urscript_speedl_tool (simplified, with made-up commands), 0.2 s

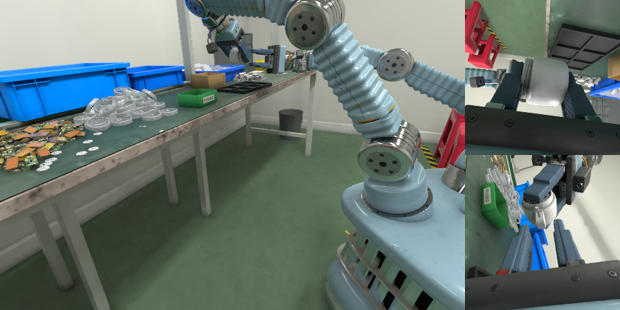R 72 53 952, -87 -15 -48, 9 -99 14, 32. L 24 45 910, 44 71 55, -79 1 62, 51. Camera 931, -2 40 91, 100 5 0

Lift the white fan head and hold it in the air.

right: speedl(in_tool([-0.001, -0.002, 0.068, -0.03, 0.01, -0.04]), a=5)
right: rq_move(169)
left: speedl(in_tool([0.000, 0.000, 0.000, 0.00, 0.00, 0.00]), a=5)
left: rq_move(135)
